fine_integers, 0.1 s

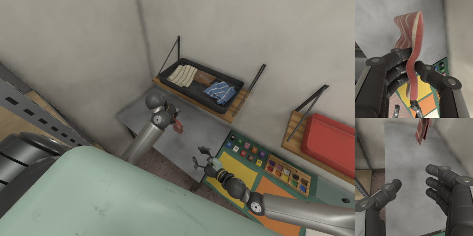R 388 16 226, 47 77 -43, 88 -40 25, 40, tips 0 -30 145, 23 28 147, 0 28 147, -23 28 147. L 504 212 325, 40 -15 -90, 72 -56 41, 2, tips 0 8 143, 23 -8 145, 0 -11 146, -23 -8 145. Base. Head 23 54. Camera 121 28 913, 53 23 -81, 39 -92 0
38772,1566,22589,-18890,-14351,-14004,4010,0,-2995,14501,2303,2787,14656,0,2784,14693,-2303,2771,14672,50361,21169,32464,24861,12598,4292,171,0,844,14274,2303,-786,14530,0,-1097,14644,-2303,-807,14523,0,0,0,3971,9499

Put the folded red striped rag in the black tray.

38793,1558,22583,-18891,-14347,-14002,4056,0,-3005,14448,2303,2799,14602,0,2774,14700,-2303,2847,14637,50830,20936,34814,23711,13589,4737,10,0,370,14079,2303,-603,14455,0,-605,14478,-2303,-627,14456,-7,12,0,3946,9482
